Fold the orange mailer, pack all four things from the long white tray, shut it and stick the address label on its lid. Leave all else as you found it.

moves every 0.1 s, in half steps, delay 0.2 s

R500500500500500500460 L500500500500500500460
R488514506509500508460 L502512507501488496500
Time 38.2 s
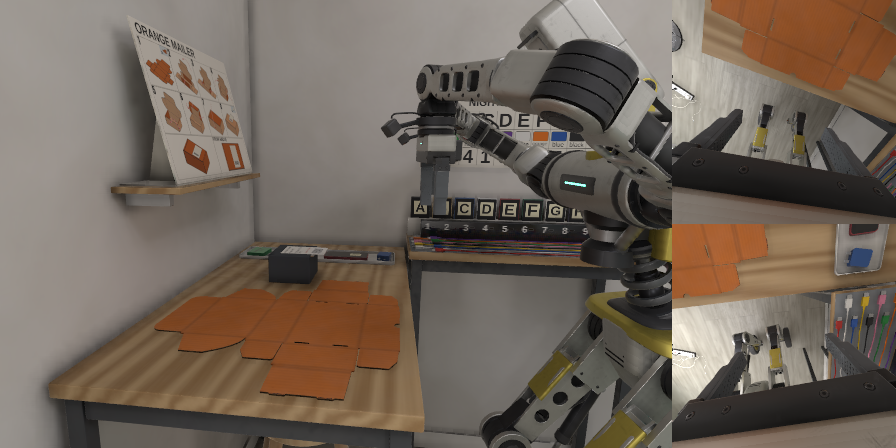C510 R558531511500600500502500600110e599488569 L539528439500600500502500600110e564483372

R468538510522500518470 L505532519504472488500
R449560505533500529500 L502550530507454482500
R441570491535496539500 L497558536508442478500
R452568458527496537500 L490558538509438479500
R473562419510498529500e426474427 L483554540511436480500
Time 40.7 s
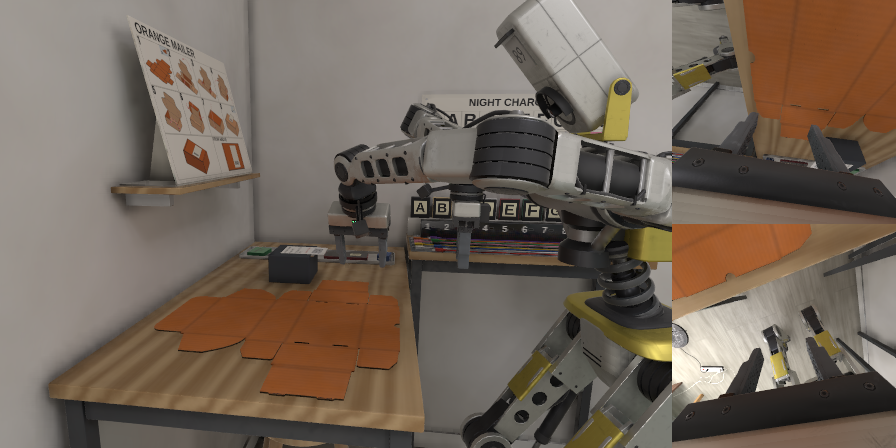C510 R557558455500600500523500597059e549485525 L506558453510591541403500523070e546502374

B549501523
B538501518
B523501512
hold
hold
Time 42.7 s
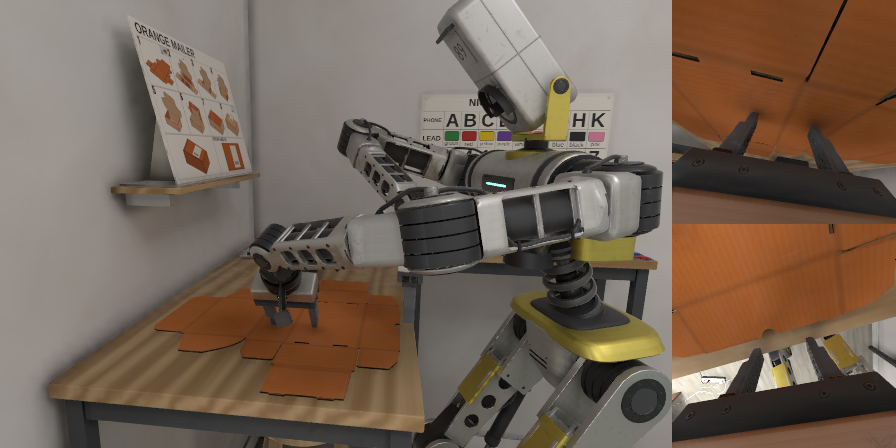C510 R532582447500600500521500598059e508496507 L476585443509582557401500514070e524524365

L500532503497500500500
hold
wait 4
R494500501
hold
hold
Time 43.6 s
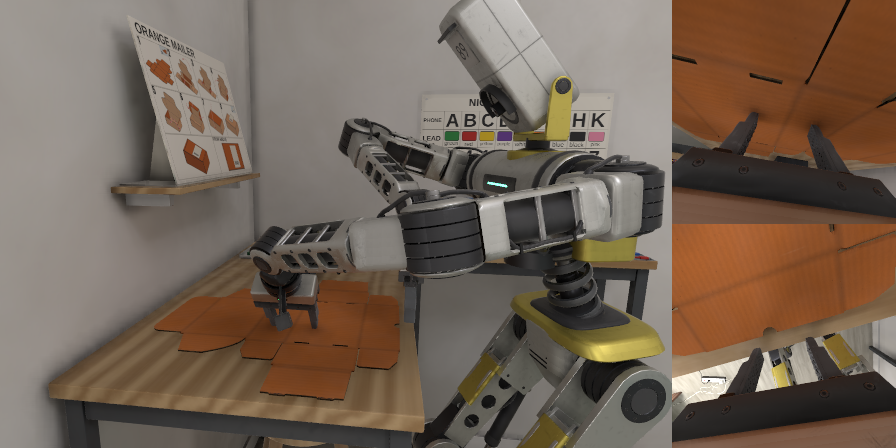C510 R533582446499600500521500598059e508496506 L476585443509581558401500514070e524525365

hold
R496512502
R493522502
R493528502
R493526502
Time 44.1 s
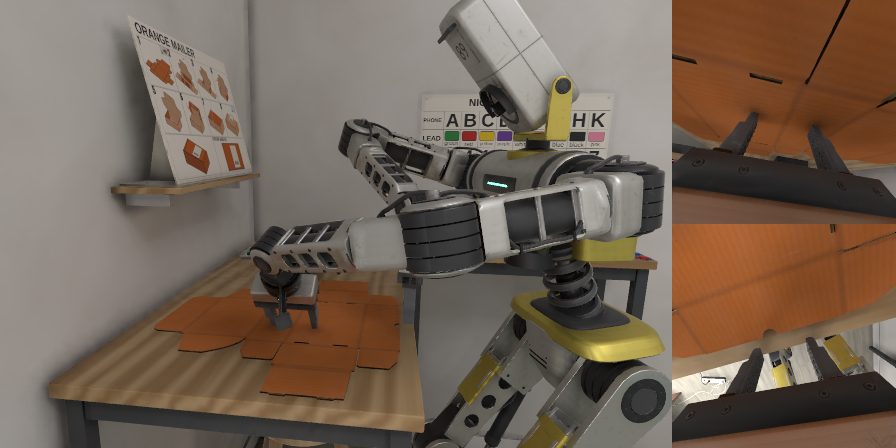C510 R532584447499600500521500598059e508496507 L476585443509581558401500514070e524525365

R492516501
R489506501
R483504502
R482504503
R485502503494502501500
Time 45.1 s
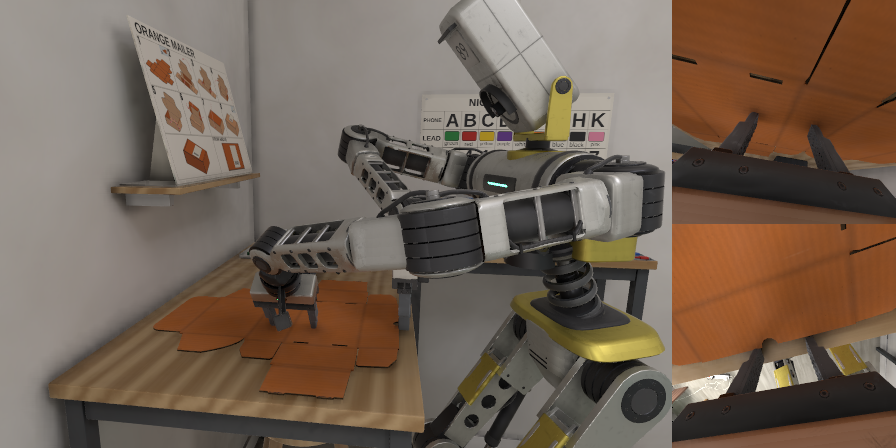C510 R530587447500600494521506598059e507499510 L475585443508581558401500514070e524525365

R489500501499484504500
R490498502500484503500
R487494503509490502500
R484488500516496500500
R482478501513498500500
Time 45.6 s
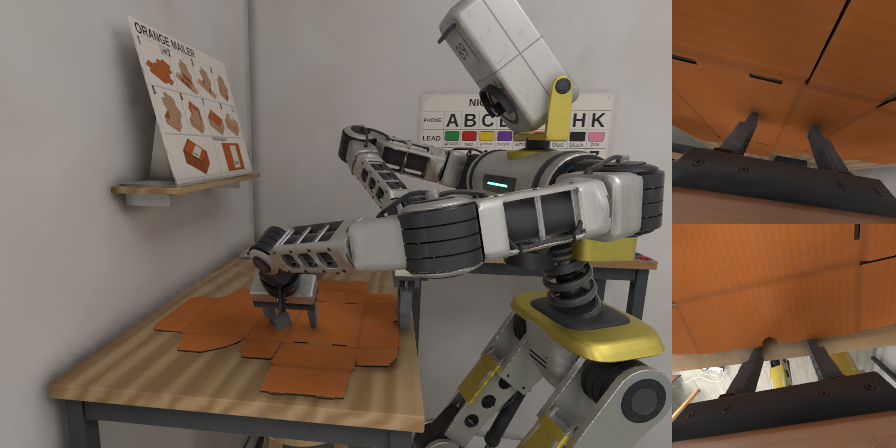C510 R530586448500600493509507599060e508499513 L475585443508581558401500514070e524525365

R479470501
R470466502
R460462501 L506532502
R438464504500502503500e510480523
R411468508499508504500e510484529
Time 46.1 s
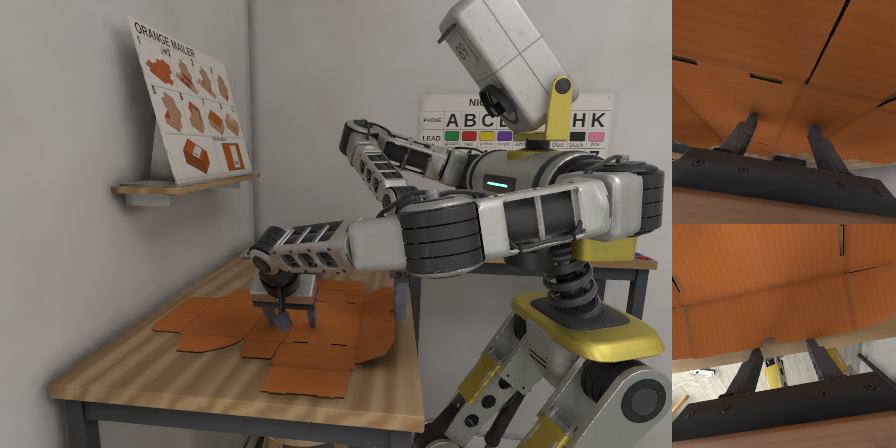C510 R527580448502600500509500600060e508496511 L475585443507581558401500513070e524525365

R393484511499508504500
R393504514500506503500
R412528513
R430542510
R452540508
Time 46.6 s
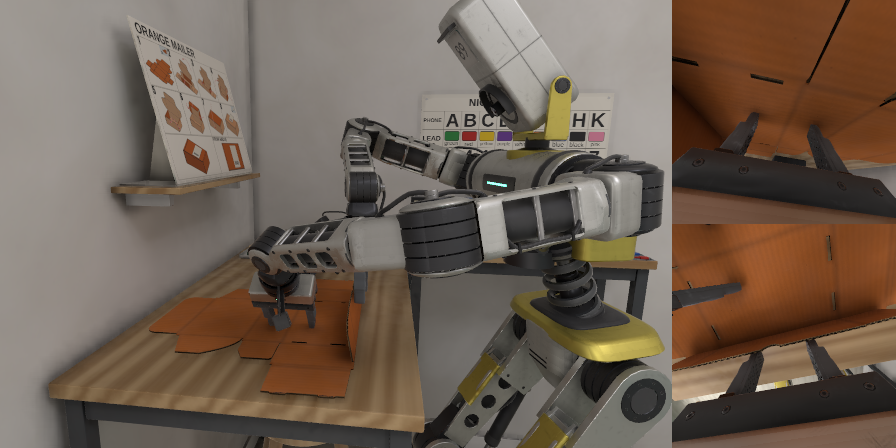C510 R506575450501600500514500599059e510494518 L475585443508581558401500513068e524525365

R473530504
R478526505
hold
hold
hold
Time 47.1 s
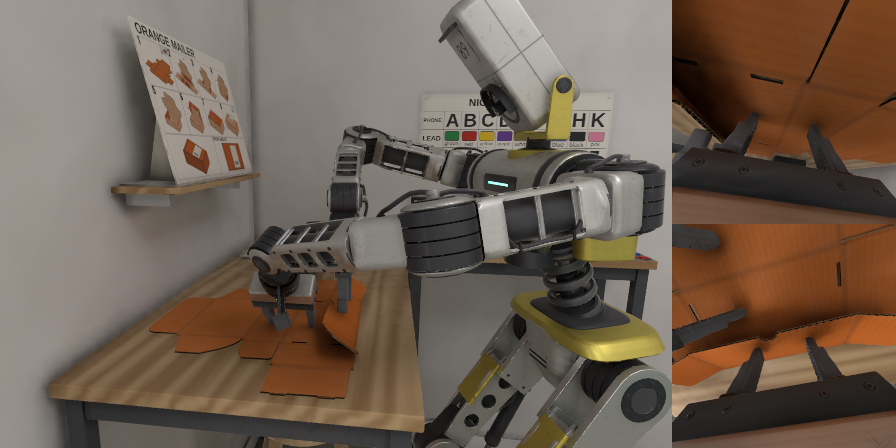C510 R500580451501600499513501599059e509499518 L475585443507581558401500513068e524525366

hold
hold
hold
hold
hold
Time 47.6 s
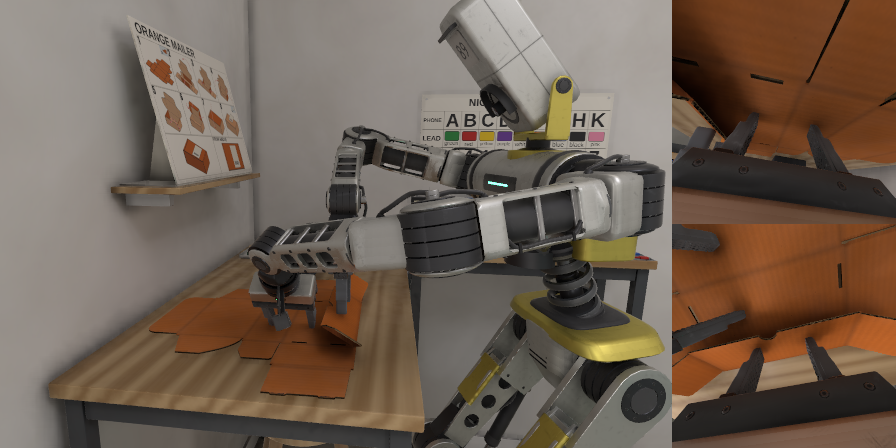C510 R500580451501600499513501599059e508500518 L475585443508581558401500513068e524525366

hold
hold
hold
hold
hold
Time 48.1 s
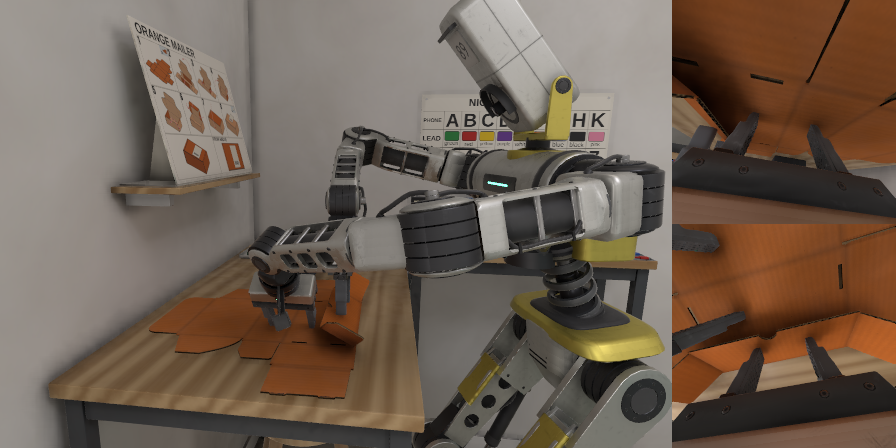C510 R499581451501600499513501599059e508500518 L475585443508581558401500513068e524525365

hold
hold
hold
hold
hold
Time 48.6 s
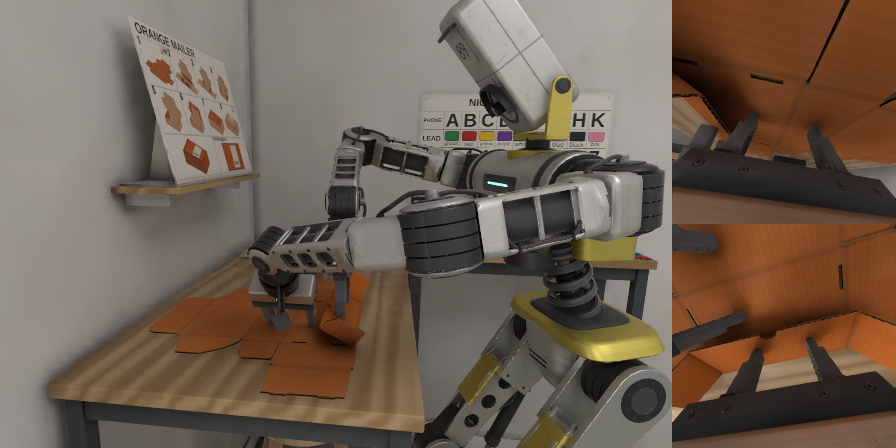C510 R499581451501600500513500599059e508500518 L475585443508581558401500513068e524525365

hold
hold
hold
hold
hold
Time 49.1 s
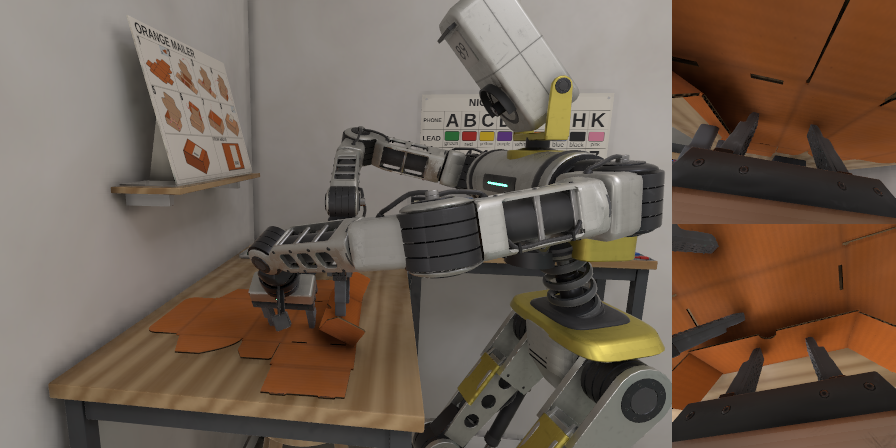C510 R499581451501600500513500599059e508500518 L475585443508581558401500513068e524525365

hold
R506480505502500501500
R523456506502496501500
R548458501e512462504
R568474499500500500460e510468500
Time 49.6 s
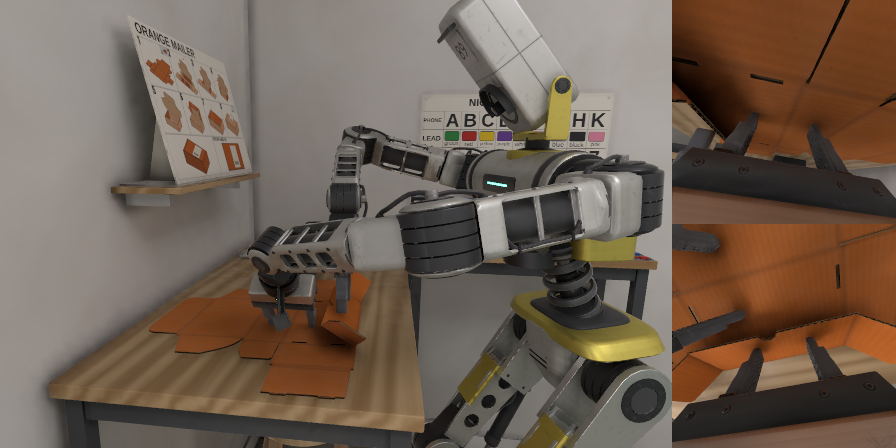C510 R500578452500600500512500599060e509499519 L475585443508581558401500513068e524525365

R570494521500500500460e512480517
R560510553501500498460e514492543
R545520581507500498476e519498559
R533522593511500499500e522502564
R523524601515500497500e526502560
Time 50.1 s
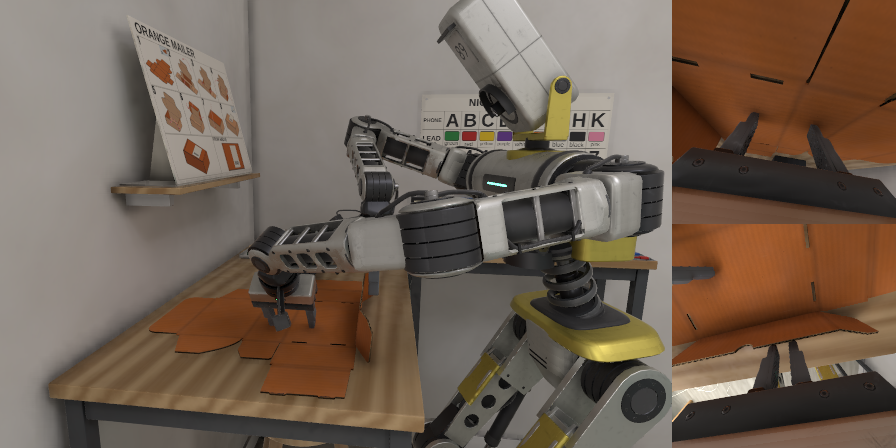C510 R516575459500600501511499599001e512493524 L475585443508581558401500513068e524525365

R519524598518500497500e524506553
R507530570513500497500e515516538
R492534542e509520528
R465526531490500500500e524530553
R440514529475500503500e549546586
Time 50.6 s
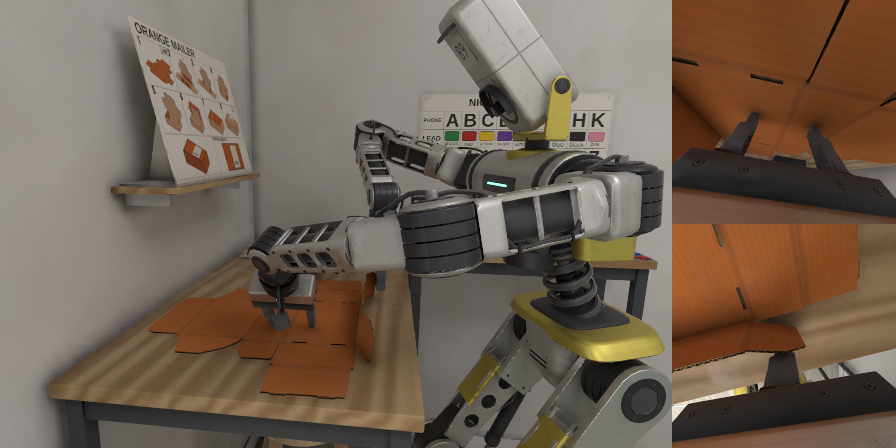C510 R521582481501599512511488599000e518495539 L475585443508581558401500513068e524525365

R427506520461500504500e564550593
R422504507455500505500
R429502483459500506500
R440500459471500504500
R461500437490500502500
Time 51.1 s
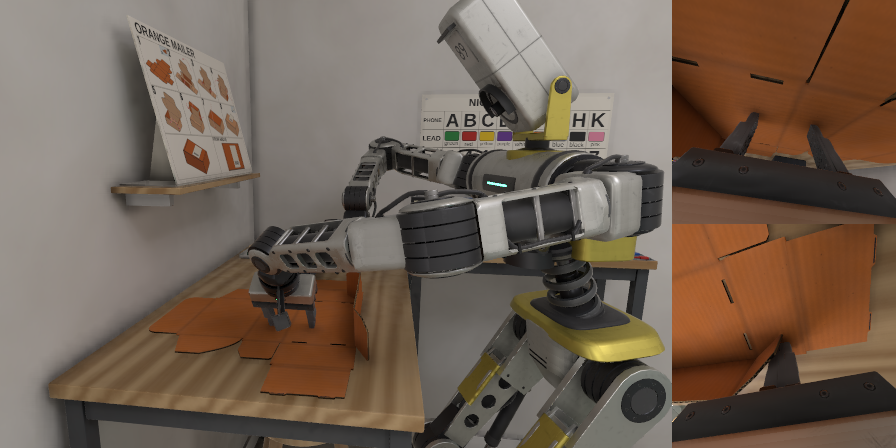C510 R506584486499599483511517598000e530505557 L475585443508581558401500513068e524525365

R482502426508500499500
R501506429523500498500e427470402
R510508436531502497500e431470388
R519506451525502497500
R521506468514500499500
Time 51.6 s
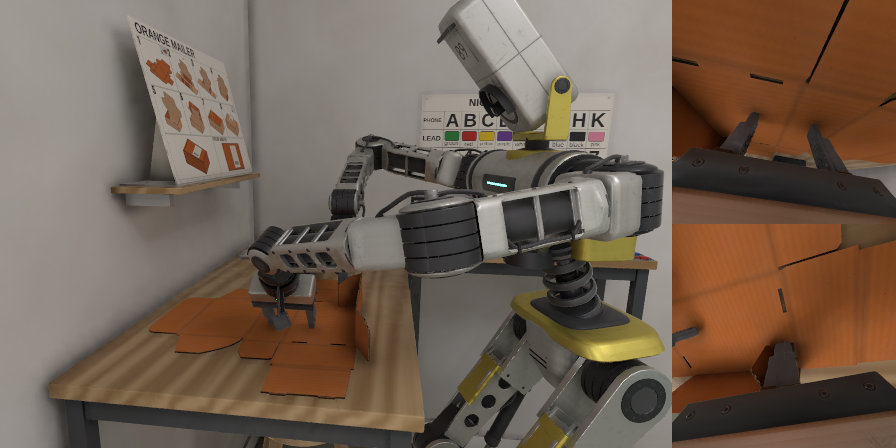C510 R500585470499599485511515598000e519504545 L475585443508581558401500513068e524525365

R499502502
R475498531
R470494553
R481494559501500498500
R496494562507500498500
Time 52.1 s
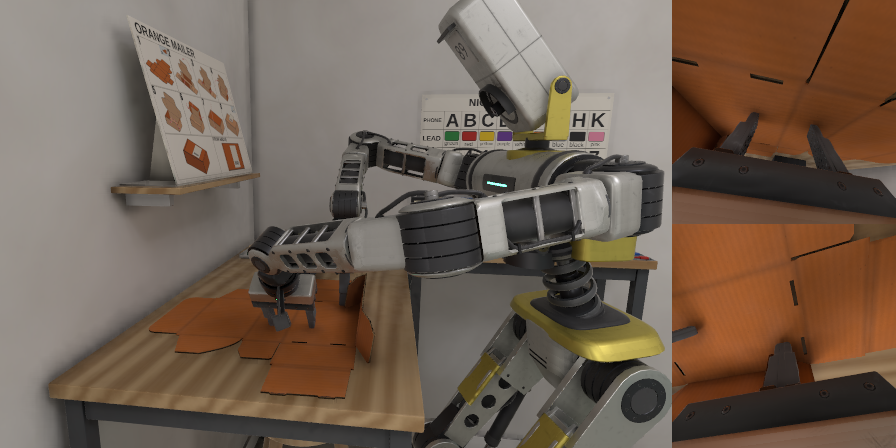C510 R499585468499600495511505599000e514502535 L475585443508581558401500513068e524525365

R507490558511500499510
R501466540508500499509e522476523
R489440520503500500540e522466518
R480418496500500500540
R475416477500500500540
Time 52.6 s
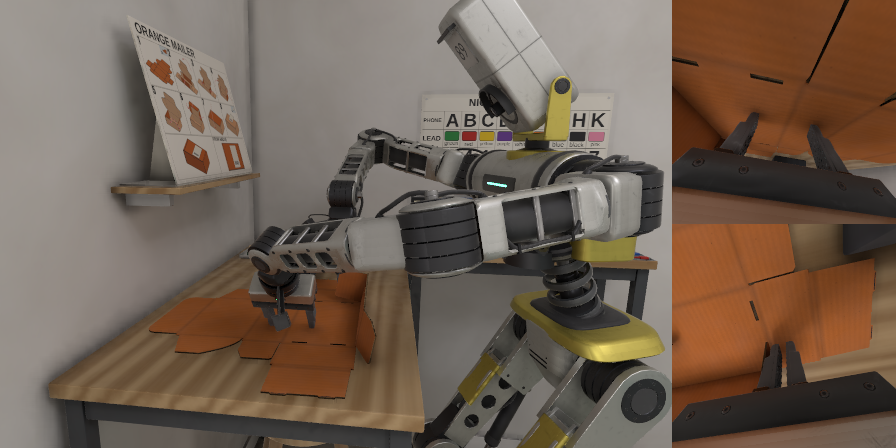C510 R499579482500600500511500599009e520500545 L475585443508581558401500513068e524525365

R473458450501500498540
R475514436501500498538
R484566453
R493594484e475536474
R498590499e483534486
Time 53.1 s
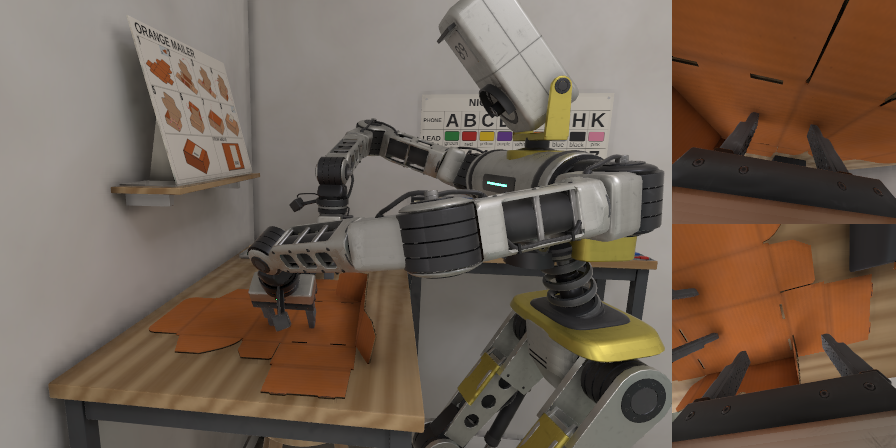C510 R493569471500600500511500599100e518494538 L475585443508581558401500513068e524525365

R499568502e487528487
R497550500
R499542502
R499530502
hold
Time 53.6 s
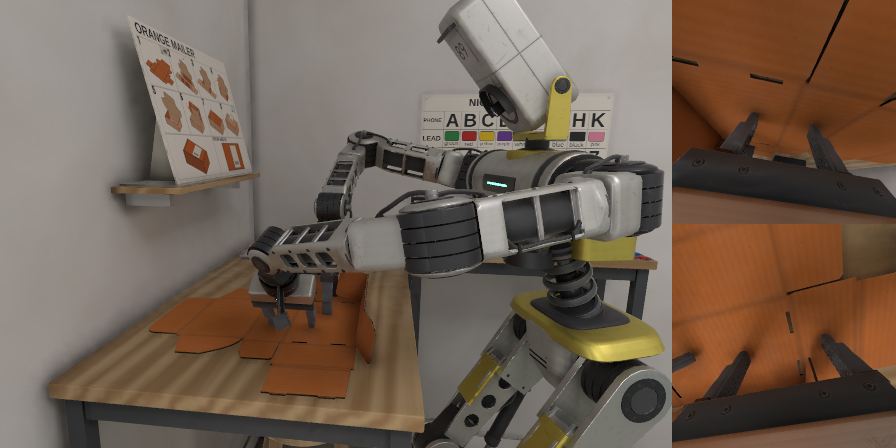C510 R493587471500600500511500599099e513502533 L475585443508581558401500513068e524525365

hold
L509502492496504499476
L509474479496506499460
L509450466493516505464
L511440460488532511488e503450484
L520452457483548515500
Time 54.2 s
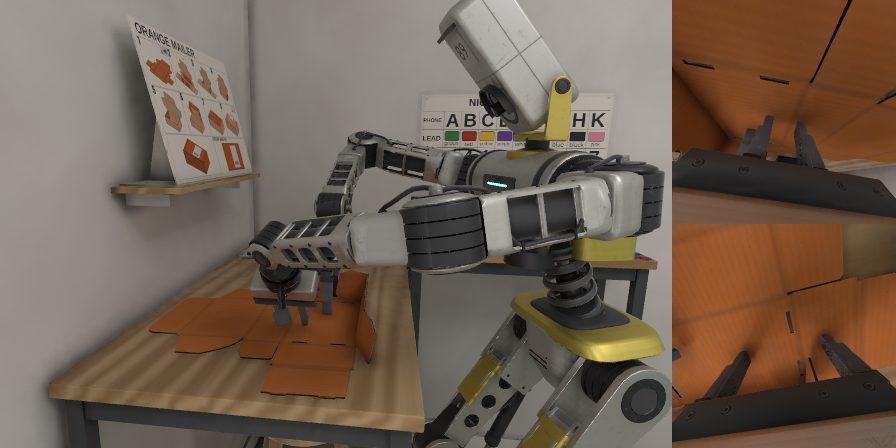C510 R493587471500600500511500599099e513502533 L476582440509582556401500516025e524524364

L527466455479558516493
L528472453478562518500
L528474453476564517495
L529474454477562515500
L530476457477562515495
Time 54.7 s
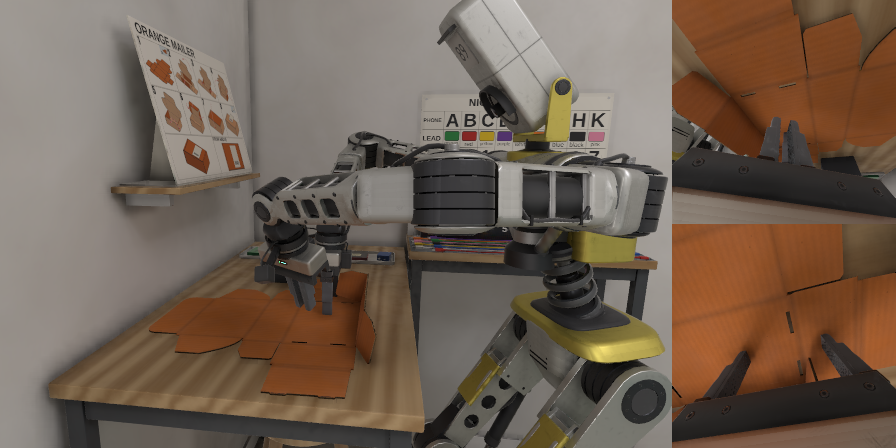C510 R493587471500600500511500599099e513502533 L483570428518592534421492561003e525513361

L532480457478562518500e511464486
L537484461478562518500e514460486
L543492466479562516500
L548498469477560515500
L551500472477560515500
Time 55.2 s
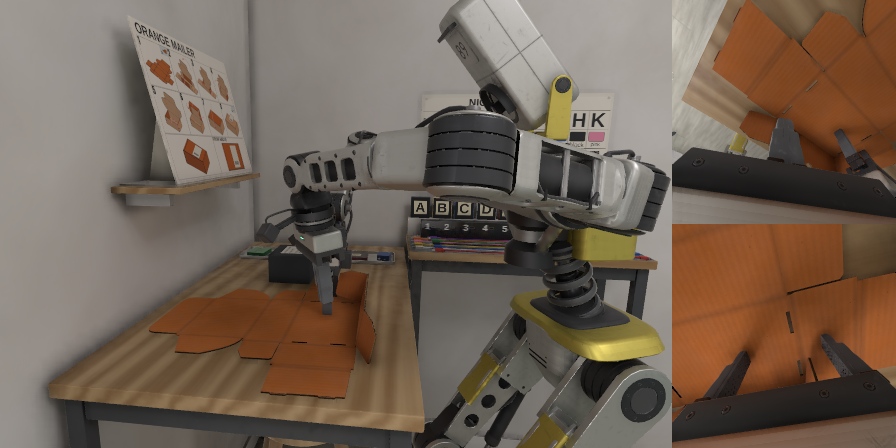C510 R493587471499600500511500599099e513502533 L493564417513599505468500595000e528503358

L556504476480556515500
L572518481487536510500
L583534487
L561558495e504518485
L527576501e490530502
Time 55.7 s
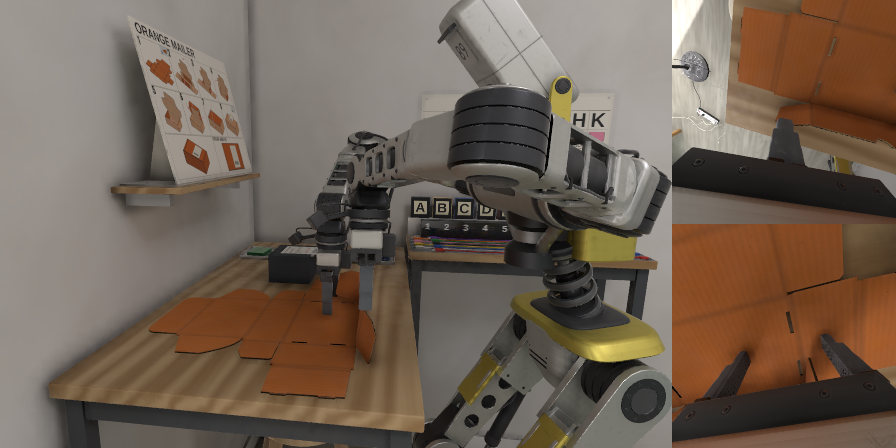C510 R493587471500600500511500599099e513502533 L510566410498599486511514598000e533498352

L502578504e484534510
L483566502501500498500
L457540496513500497500
L432516491525500497500
L420504494539500496500
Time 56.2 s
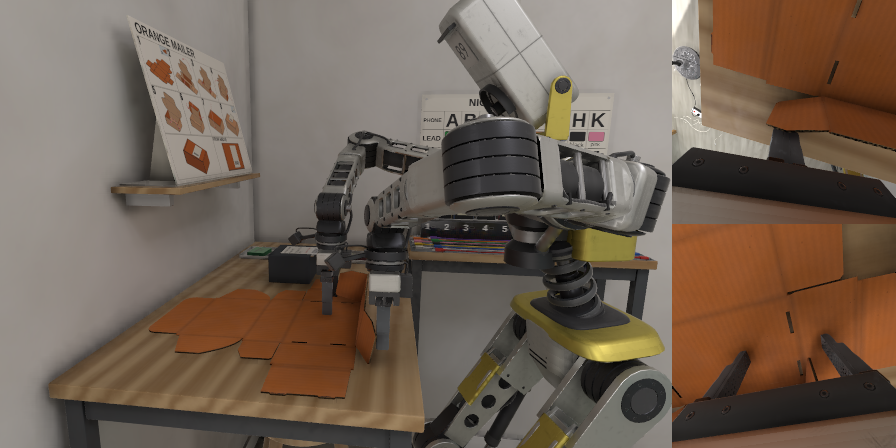C510 R493587471500600500511500599099e513502533 L514583410499599487511513598000e532505351

L418504506545500495500
L426502528542500496500
L441500550534500496500
L470502569516500500500
L495502576496500502500e462490554
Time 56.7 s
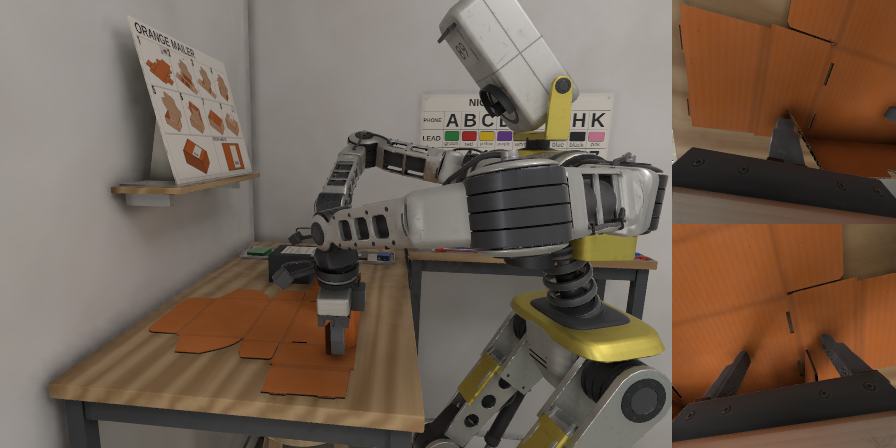C510 R493587471500600500511500599099e513502533 L495584413503598522511478597000e536514344

L513506573477500502500
L522508562466500504500
L530508545475500503500
R499524502501500498497 L529506528486500501500
R497500503 L498502499
